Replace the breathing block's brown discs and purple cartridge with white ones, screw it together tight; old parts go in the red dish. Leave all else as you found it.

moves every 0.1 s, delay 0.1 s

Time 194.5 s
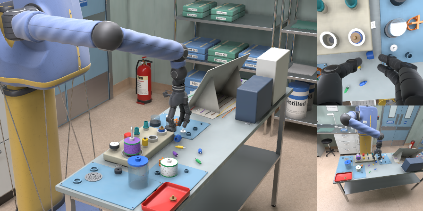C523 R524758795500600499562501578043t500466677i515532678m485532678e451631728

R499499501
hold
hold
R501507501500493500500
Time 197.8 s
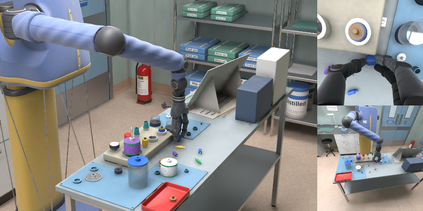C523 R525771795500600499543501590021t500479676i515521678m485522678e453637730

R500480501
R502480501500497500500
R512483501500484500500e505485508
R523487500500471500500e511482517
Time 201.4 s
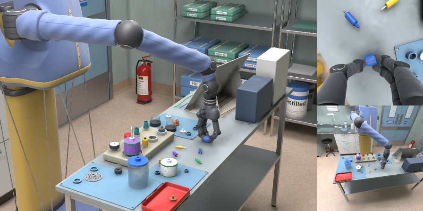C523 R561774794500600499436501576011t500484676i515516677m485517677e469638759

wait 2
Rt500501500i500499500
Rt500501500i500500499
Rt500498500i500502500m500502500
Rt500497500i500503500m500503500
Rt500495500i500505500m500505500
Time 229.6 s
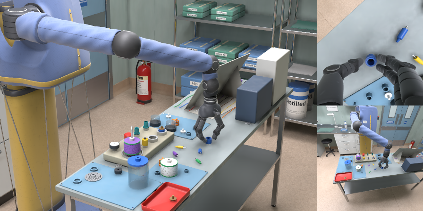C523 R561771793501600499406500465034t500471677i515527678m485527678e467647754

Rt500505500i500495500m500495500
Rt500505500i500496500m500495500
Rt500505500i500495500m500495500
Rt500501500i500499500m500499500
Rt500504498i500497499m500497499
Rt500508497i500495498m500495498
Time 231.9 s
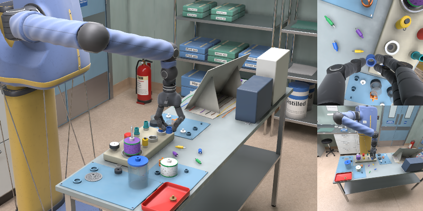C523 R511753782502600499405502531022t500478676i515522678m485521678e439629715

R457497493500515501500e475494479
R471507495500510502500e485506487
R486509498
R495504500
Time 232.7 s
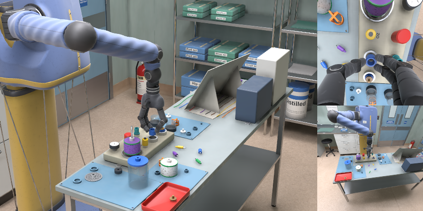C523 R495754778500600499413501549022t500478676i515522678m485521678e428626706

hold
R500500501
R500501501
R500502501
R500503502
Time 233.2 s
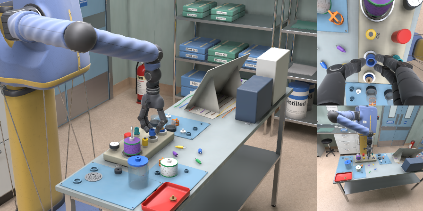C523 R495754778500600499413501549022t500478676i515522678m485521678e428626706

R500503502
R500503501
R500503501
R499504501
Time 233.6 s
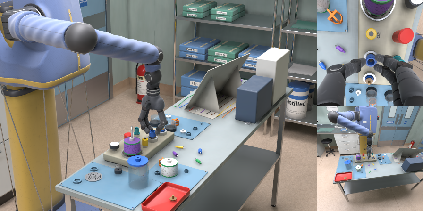C523 R495756778500600499413501549022t500478676i515522678m485521678e429627706

R499505502
R500505501
R500504501
R500504501
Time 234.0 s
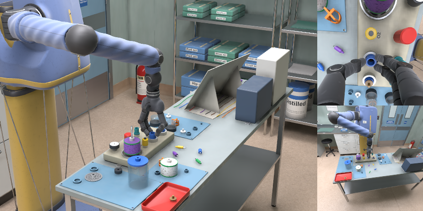C523 R495759778500600499413501549022t500478676i515522678m485521678e429629706

R500505502
R500505502
R500503501
R500499501
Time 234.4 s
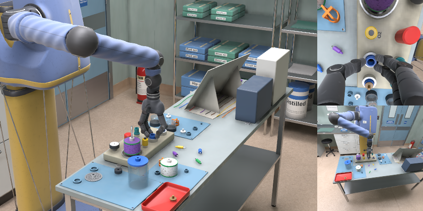C523 R495761778500600499413501549022t500478676i515522678m485521677e430631706

hold
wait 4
Rt500507498i500494499m500495499
Rt500503499i500498499m500498499
Rt500499500i500501500m500501500
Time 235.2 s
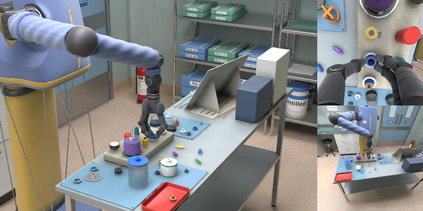C523 R495761778500600499413501549022t500478676i515522678m485521677e430631706

Rt500498500i500502500m500502500
Rt500497500i500503500m500503500
Rt500496500i500505500m500505500
Rt500492500i500509500m500509500
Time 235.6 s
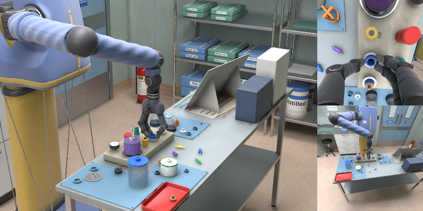C523 R495761778500600499413501549026t500475677i515524678m485523677e430631706

Ri500510501m500510501
Ri500509501m500510501
Ri500502501m500503501
R499497501i500499500m500499500
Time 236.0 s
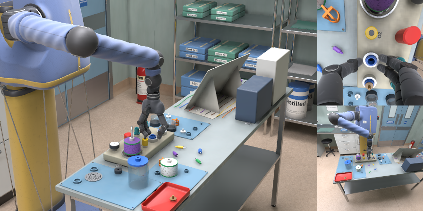C523 R495761778500600499413501549043t500468677i515533678m485533678e430631706

R499491501
R500484502i500498500
R500479502
R500478501i500499500
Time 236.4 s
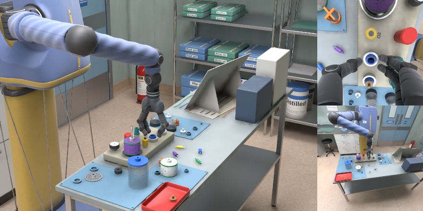C523 R495758778500600499413501549043t500467677i515533678m485532678e429629706

R499484501500500500500
R500491502
hold
hold
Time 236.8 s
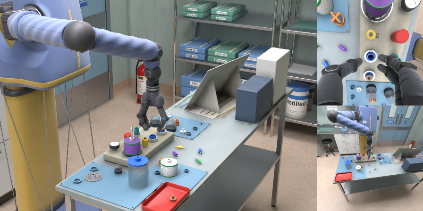C523 R495752778501600499413501549042t500467677i515532678m485532678e428626705

hold
R499499501
hold
hold
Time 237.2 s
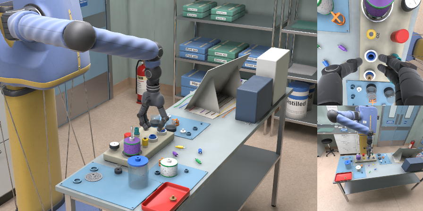C523 R495752778500600499413501549042t500467677i515532678m485532678e428626705

Rt500497501i500502501m500502501
Rt500484505i500515504m500515504
Rt500464506i500530504m500535505
Rt500450500i500548500m500544501
Rt500456495i500545496m500540497
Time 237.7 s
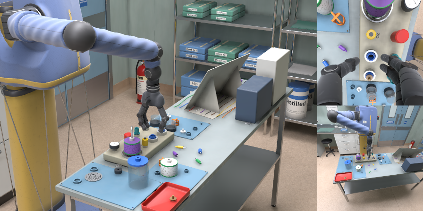C523 R495752778500600499413501549071t500452682i515545682m485546682e428626705

Ri500531495m500529495
Rt500488496m500516496
hold
hold
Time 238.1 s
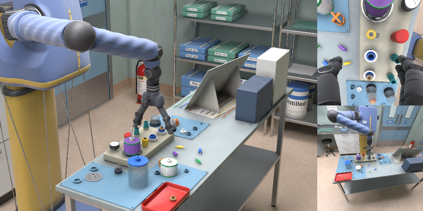C523 R495752778500600499413501549152t500409677i515589679m485588679e428626705

R502491505t500507500i500493500m500493500
R505485511t500513500i500488500m500488500
R511486522t500512500i500489500m500489500
R516493532t500510499i500490499m500490499e525498522
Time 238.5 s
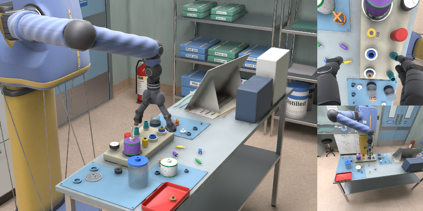C523 R496749780501600499413501549146t500415677i515583679m485583679e429624706

R519500537t500507500i500489500m500490500e529501526
R519505535t500506500i500489500m500489500
R513512525t500506500i500488500m500489500
R506516514t500506500i500489500m500489500
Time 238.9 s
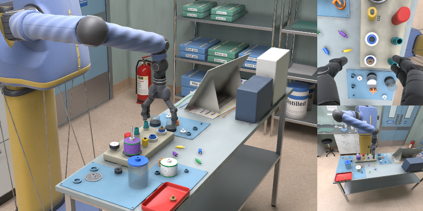C523 R503748793500600499413501549122t500426677i515570678m485570678e440624717

R501513505t500507500i500489500m500489500
R500506502t500508500i500488500m500489500
Rt500509500i500488500m500489500
Rt500509500i500488497m500488499
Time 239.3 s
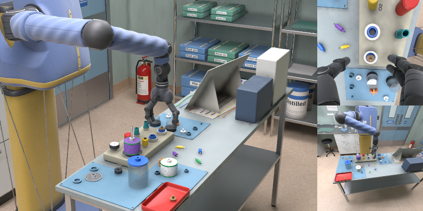C523 R505754796500600499413501549101t500434677i515556678m485557678e443628719

Rt500509500i500488491m500488493
Rt500509500i500488486m500488488
Rt500509500i500488485m500487484
Rt500510496i500489490m500489488
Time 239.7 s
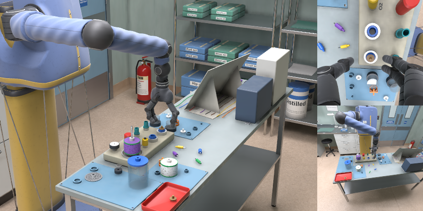C523 R505754797500600499413501549074t500445677i515540670m485542672e443628719

Rt500512490i500491495m500490493
Rt500512485i500498498m500498497
R500505502t500512485i500497499m500496499
R500514503t500510491i500498500m500497500
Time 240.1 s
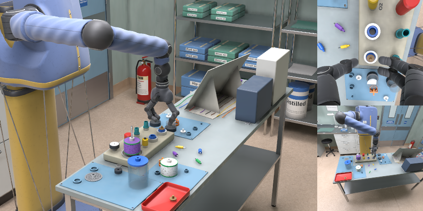C523 R505754796500600499413501549048t500459668i515529660m485530660e443628719

R500520503t500508496
R500520502t500501502i500499500m500499500
R499514501t500496503i500497499m500498499
Rt500498500i500499500m500499500
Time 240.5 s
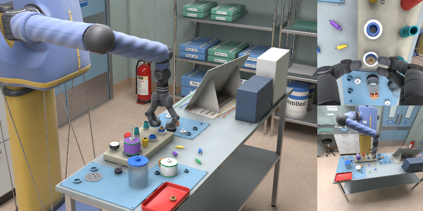C523 R506761797500600499413501549036t500469659i515527660m485527660e444633720

Rt500504498
Rm500500501
Ri500499500m500499500
Rt500505500i500495500m500495500
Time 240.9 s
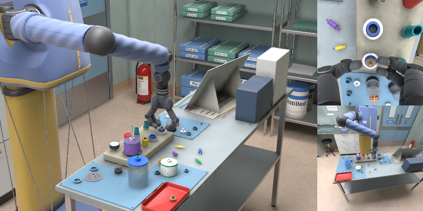C523 R505763797500600499413501549034t500470659i515526660m485526660e444634720

Rt500505500
Ri500495500m500495500
Rt500504500i500495500m500495500
Ri500495500m500495500
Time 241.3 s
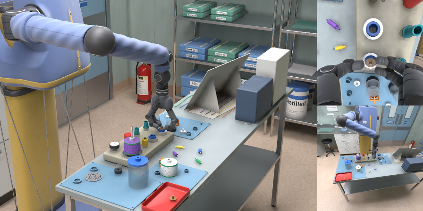C523 R506763797500600499413501549025t500475659i515522660m485522660e444634720

Rt500503500i500495500m500495500
Rt500504500i500495500m500495500
Rt500504500i500499500m500495500
Rt500500499m500499499
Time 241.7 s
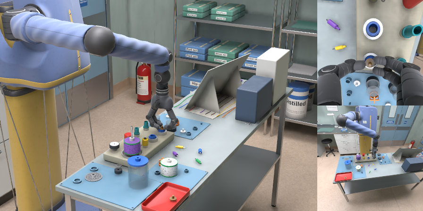C523 R505763797500600499413501549017t500478659i515517660m485517660e444634720

Rt500502497i500498498m500498498
Rt500503497i500497498m500498498
Rt500504498i500496499m500497499
Ri500496499
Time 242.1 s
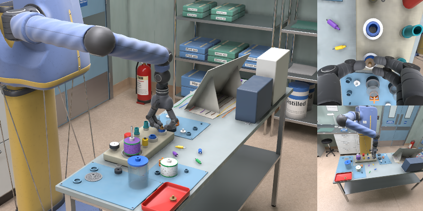C523 R505763797500600499413501549017t500478659i515517660m485516660e444634720

hold
hold
R500497502
R500495502
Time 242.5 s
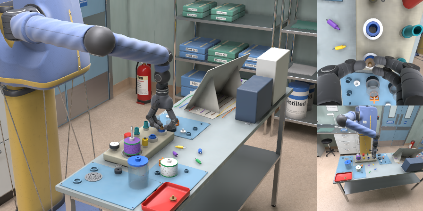C523 R505763797500600499413501549016t500478659i515517661m485516660e444634720

R500493501
R499493501
R499495501
hold
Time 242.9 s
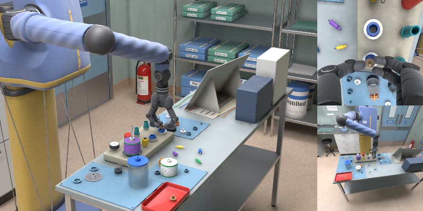C523 R506761797501600499413501549016t500478659i515517661m485516660e444633720

R500498501
hold
hold
hold
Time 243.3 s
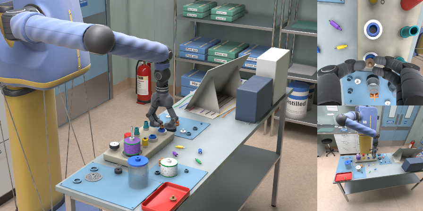C523 R506760797500600499413501549016t500478659i515517661m485516660e444633720

R499487499500502500500e496492496
R499477493500505500500e492485493
R500475478500510500500
R500482461500515500500
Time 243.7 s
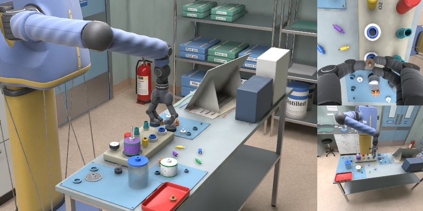C523 R505754795501600499415501553016t500478659i515517661m485516660e442629719

R501488447500518500500
R500493440500520500500
R500495437500521500500e467499473
R501494437500521500500
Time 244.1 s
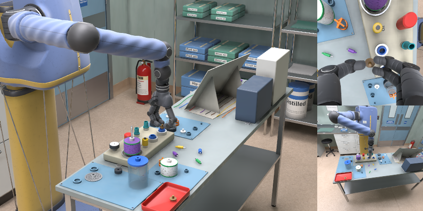C523 R506750772501600500433501574016t500478659i515517661m485516660e431627708

R501493438499520500500
R500493438499520500500e472497481
R500494437499520500500e478487487
R501494436499521500500e480487489
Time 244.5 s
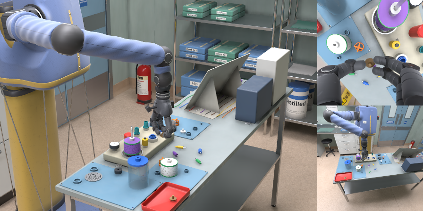C523 R507748745500600500457500590016t500478659i515517661m485516660e418626698

R501494437499521500500e479495488
R500494437499520500500e480503488
R500494437499520500500e483504490
R500495437499520499500e487506492
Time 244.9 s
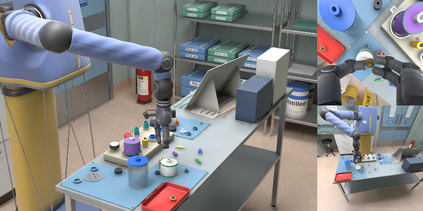C523 R507746718500600500485500599016t500478659i515517661m485516660e409623693

R500496438499521499500e491508494
R500498438499521500500e495510496
R500507440499520500500t500503499i500495497m500497498e499513498
R500518443499520500500
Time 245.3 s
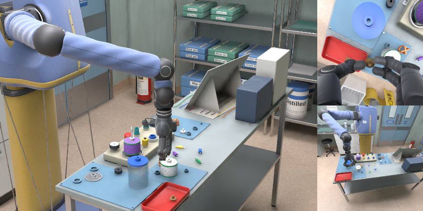C523 R507746691500600500516500599016t500478659i515517661m485516660e404625690

R500532452499520500500
R500542463499519499500
R500543477498516499500
R500535489498512499500
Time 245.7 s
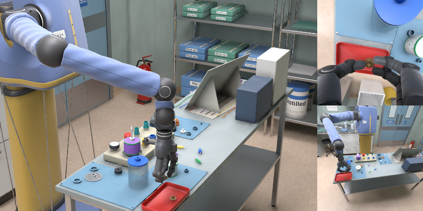C523 R508760672500600500542500591016t500477660i515516660m485516660e406635690

R500520498
R500508501499502500500
hold
hold
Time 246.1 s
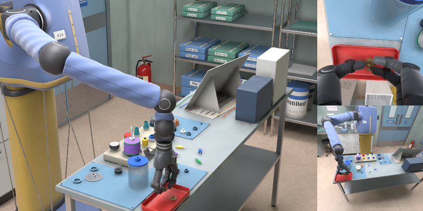C523 R508768670500600499550501587016t500477660i515516660m485516660e407642691

hold
R499506503
R498513505
R498516504
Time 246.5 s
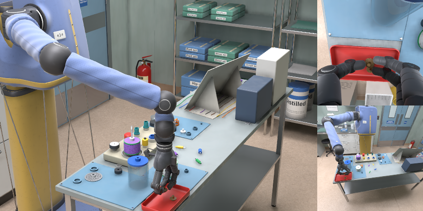C523 R508770670500600499550501587016t500477660i515516660m485516660e408643691

R499513502e507510504
R499510502e506509504
R500506502e505508504
Re505505503
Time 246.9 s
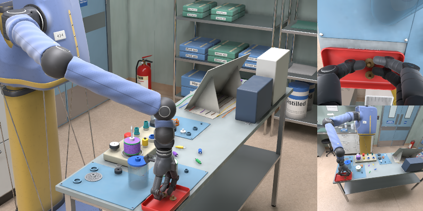C523 R508776671500600499550501587016t500477660i515516660m485516660e409646691

Rt500505498i500497499m500498500
hold
hold
R499499501t500503498m500498499
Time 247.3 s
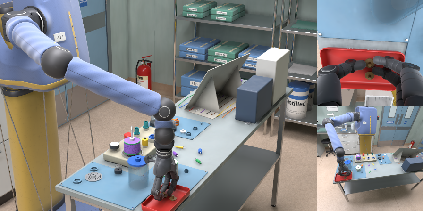C523 R508776671500600499550501587016t500478659i515516660m485516660e409646691

Rt500501499i500499499m500499499
Rt500499500i500501500m500501500
Rt500497500i500502500m500502500
Rt500496500i500504500m500504500
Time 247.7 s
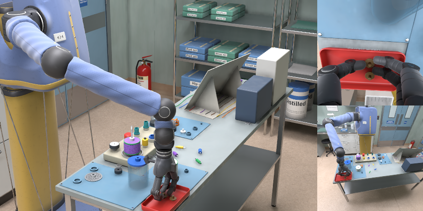C523 R508776671500600499550501587016t500478659i515517660m485516660e409646692

Rt500493500i500508500m500509500
Rt500496500i500508500
Rt500498499
Rm500503500
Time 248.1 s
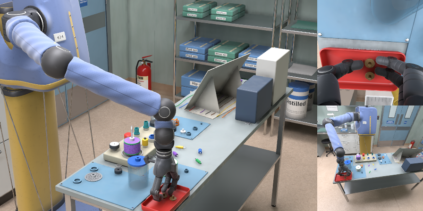C523 R508776671500600499550501587030t500472659i515524660m485524660e409646692

hold
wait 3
R500493502
R499488502
R499485501
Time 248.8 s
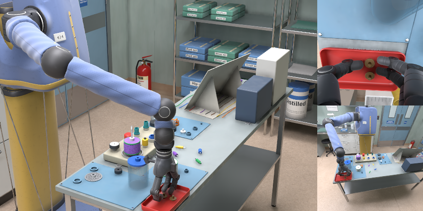C523 R508776671500600499550501587032t500472658i515526660m485526660e409646691

R499487501
hold
hold
hold
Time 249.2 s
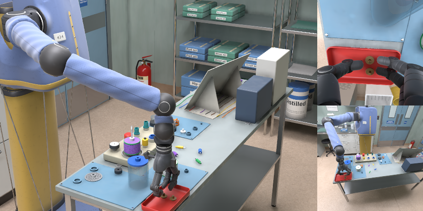C523 R508771671500600499550501587032t500472658i515526660m485526660e408643691

R500486502i500501500m500501500
R500472504500499499500
R501457508500498499500
R501450516500497500500e499473501
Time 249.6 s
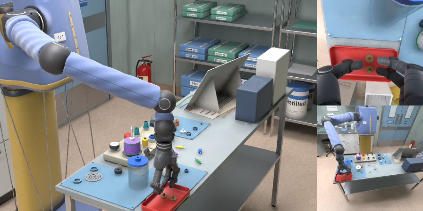C523 R508767671501600499549500587032t500472658i515527660m485526660e406641690

R505451529500496501500e502474503
R507459542500496501500e506479505
R510474553500497501500
R510488558500497501500
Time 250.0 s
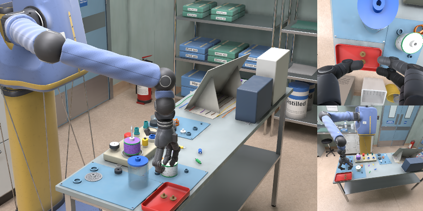C523 R509748682501600499545501589032t500472658i515527660m485527660e404629690

R510499561501496501500
R510503561501496500500e520500511
R510505561501496500500e524491515
R510504561501496500500e526490517
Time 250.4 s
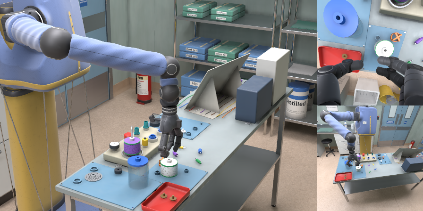C523 R513747706501600499540501592032t500472658i515527660m485527660e410628693

R510504561500496500500
R509504561500496500500
R509505561501496500500
R510505560501497500500e527506519
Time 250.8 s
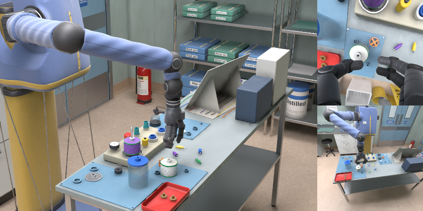C523 R518749731501600498535501594032t500472658i515527660m485527660e420625700

R511505560501497500500
R510505561500496500500
R509505561500496500500
R510505561500496500500e531508527
